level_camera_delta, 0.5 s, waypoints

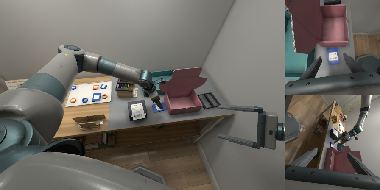R 361 494 234, -72 52 46, -10 -73 68, 128. L 109 650 460, 38 92 11, 28 0 -96, 92. Base. Head 21 51. Camera 734, 0 78 62, 100 0 0

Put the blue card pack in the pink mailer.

R500500500 L512565503500504500500 B500500500 E499500
